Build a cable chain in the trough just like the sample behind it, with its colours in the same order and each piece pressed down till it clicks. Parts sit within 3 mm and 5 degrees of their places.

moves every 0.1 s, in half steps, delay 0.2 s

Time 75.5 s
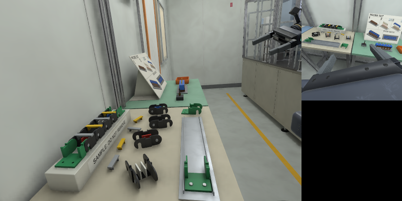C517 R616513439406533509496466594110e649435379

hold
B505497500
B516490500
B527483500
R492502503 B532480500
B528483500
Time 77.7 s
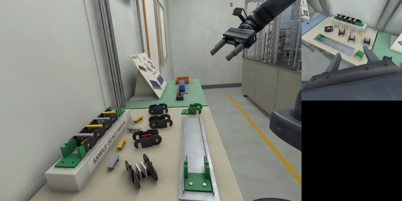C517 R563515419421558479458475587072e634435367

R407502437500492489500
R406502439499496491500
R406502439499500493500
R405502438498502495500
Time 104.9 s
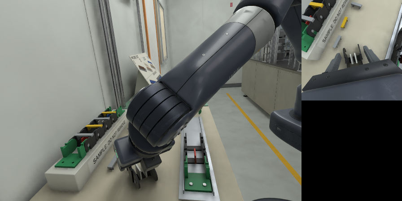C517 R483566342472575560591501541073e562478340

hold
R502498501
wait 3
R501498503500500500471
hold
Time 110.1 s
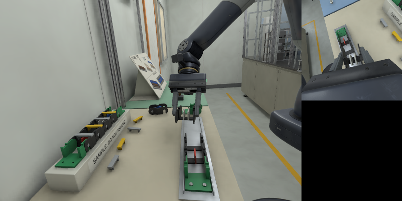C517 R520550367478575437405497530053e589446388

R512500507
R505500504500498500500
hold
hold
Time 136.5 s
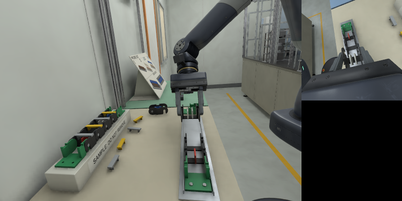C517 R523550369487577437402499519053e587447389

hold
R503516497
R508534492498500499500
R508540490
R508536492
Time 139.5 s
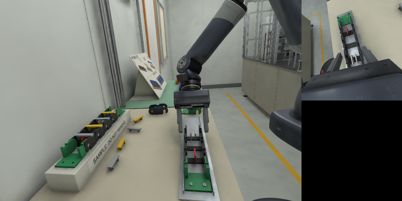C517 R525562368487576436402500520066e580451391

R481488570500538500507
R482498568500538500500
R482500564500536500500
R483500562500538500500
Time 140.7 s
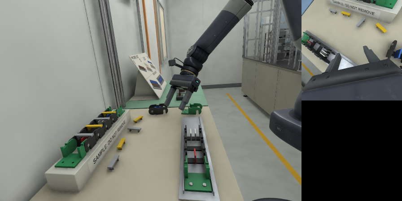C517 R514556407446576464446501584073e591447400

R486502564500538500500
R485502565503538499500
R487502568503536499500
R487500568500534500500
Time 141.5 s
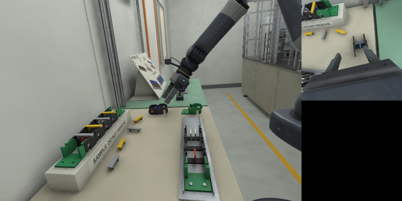C517 R509557435436577497497501600073e591449405

R499498508
hold
hold
hold
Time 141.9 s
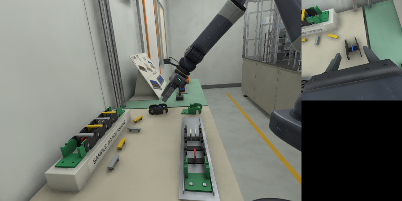C517 R508557440435576502504500600073e590450406

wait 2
R489518500
R478536500
R478544501501500498500
R482542501
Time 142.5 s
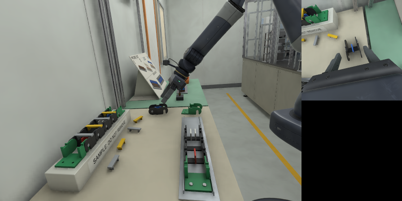C517 R506559440436576502504500600073e589451407

R489534500
R496522500
R500510500
hold
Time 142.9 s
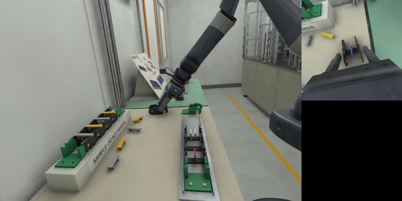C517 R502568441436577502504500600073e582456410

hold
R503498499500500500471
hold
hold
hold
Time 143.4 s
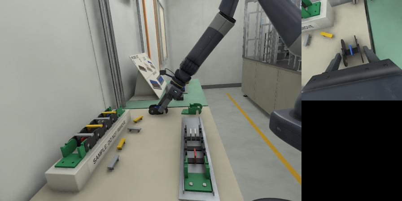C517 R502568441436577502504500600072e581457411

hold
hold
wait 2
R500476500501506503500
R500452500502514505500
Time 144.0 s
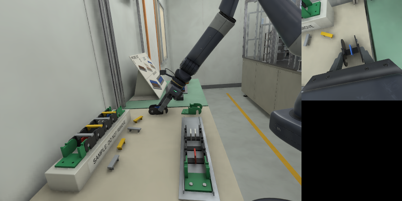C517 R502568441436577502504500600054e581457411

R502440496503524508500
R505440489502532510500
R509446480501534509500
R513452473499536508500
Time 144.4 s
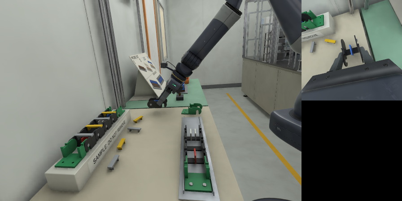C517 R502559440434574512517499599054e585452406

R515464465497538507500
R517476459496536505500
R519486456497536503500
R522492453496536500500
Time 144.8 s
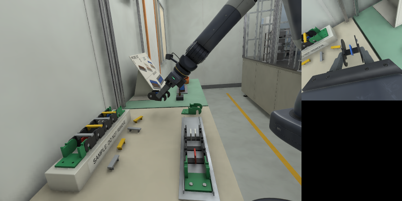C517 R505550433435570529543503590054e592446395

R524498454496536500500
R523500455496538500500
R521502455496538500500
R521502455496536500500
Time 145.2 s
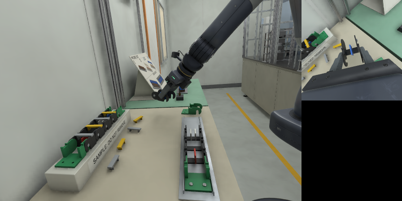C517 R509548423444570543566507575054e594443386

R523500455496536498500
R522500457496536498500
R520500457498538499500
R520500457498536499500
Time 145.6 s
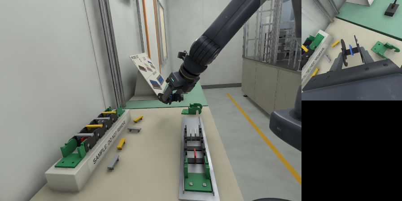C517 R514549413457572554584509554054e593443379

R523502455497536497500
R523500455497536497500
R524500454497538497500
R525500452498538495500
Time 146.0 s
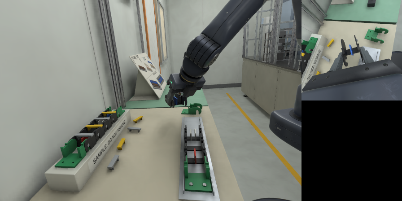C517 R518549404474574562595509529054e590444373

R525500450498536495500
R526502448498536495500
R527502446499534493500
R524500447498528490500
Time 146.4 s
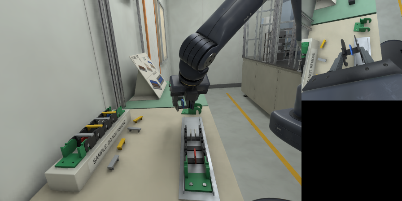C517 R523549393494576565600506501054e586447367

R520500457499522493500
R516500468500514496500
R510500482499506497500
hold
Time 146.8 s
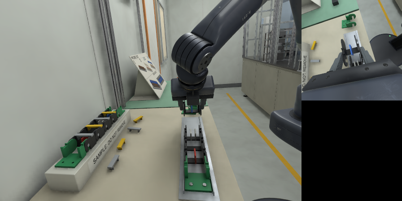C517 R528550382511576564598501482054e582450362

R501498503
R501498503500500500500
hold
hold
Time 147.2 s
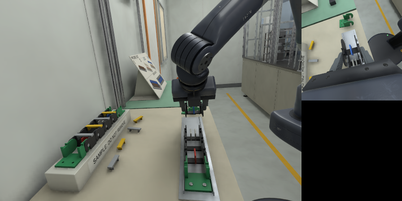C517 R528550380513577563598500480054e581451362

hold
hold
hold
R501498503
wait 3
R500516511
R497534518
R496538520
R497534518
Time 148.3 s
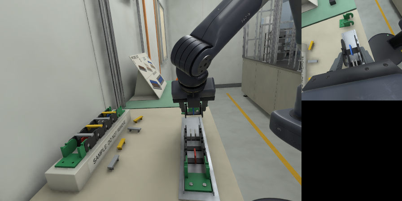C517 R528552382513577563598500480054e581451362

R498530510
R500526504
R502528501501500503500
R504530502
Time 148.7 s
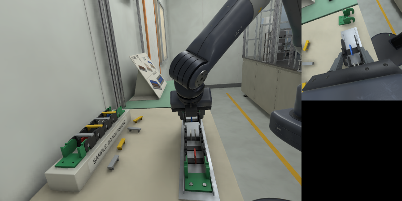C517 R527559384513577563598500480054e576454362

R501532503
R499526502
R499522502
R499518502
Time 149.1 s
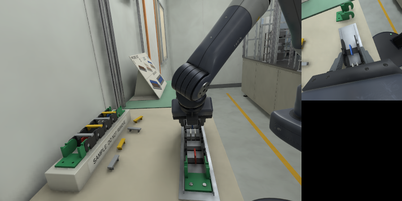C517 R527566384512576563598501480054e573457361

R499512502
R499514502
hold
hold
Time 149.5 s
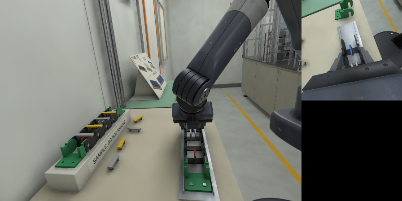C517 R527568384512576564598502480054e571459360

hold
R501506503
R501500503499500497512
hold
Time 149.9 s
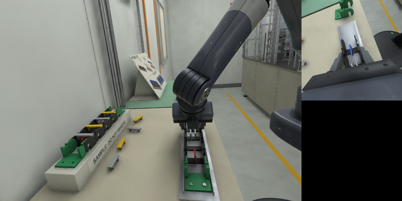C517 R527568384511576564598502480054e571459360

hold
hold
hold
hold
R499468502
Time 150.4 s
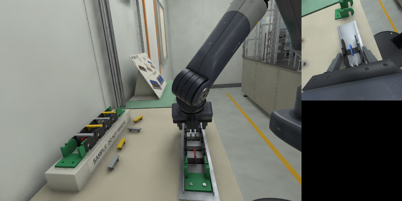C517 R527568384512576563598501480066e571459361

R501440503498498499500
R506444516494488500500
R512462529491476501500
R513478536489468500500
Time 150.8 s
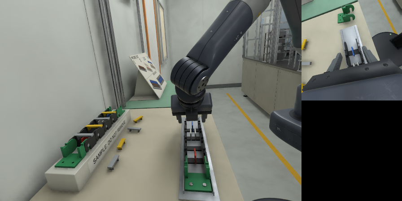C517 R527560385511577563598500482066e574456362

R514490539488464497506
R514496539488464497500
R513498536490462498500
R512498533490462498500
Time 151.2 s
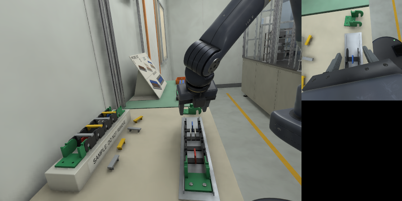C517 R530557393498582557600499506072e585447368

R512500533492462499500
R513500531493462501500
R513500531495462502500
R513500531496462500500
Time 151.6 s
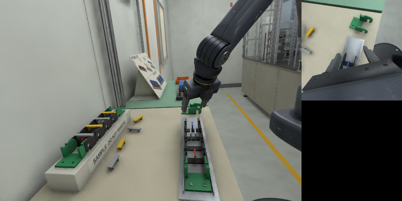C517 R533557400483585550594499534072e594442373

R513500531497462501500
R512500533498462504500
R514500534498462506500
R513500536500462506500
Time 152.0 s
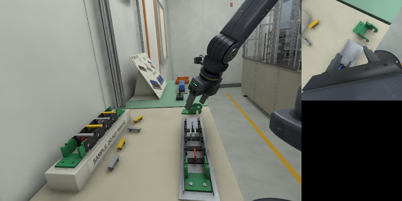C517 R535557406469586541580501560072e602439378

R514498539503462508500
R516498544505464509500
R517498546505464509500
R518498549507468509500
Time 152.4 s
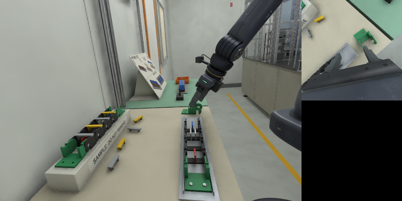C517 R538557414455584531560503580072e608438383

R520498550509472510500
R518496545507480509500
R514498534506488507500
R507498518
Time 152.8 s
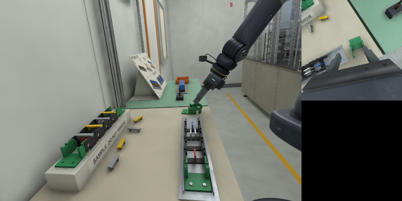C517 R543557425443579524540501592072e610438388

R503498508
hold
hold
hold
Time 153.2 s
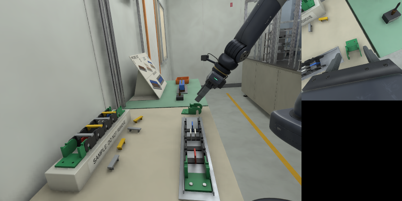C517 R544557428440577523536500593072e611438391

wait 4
R499500497
hold
hold
hold
R491516505
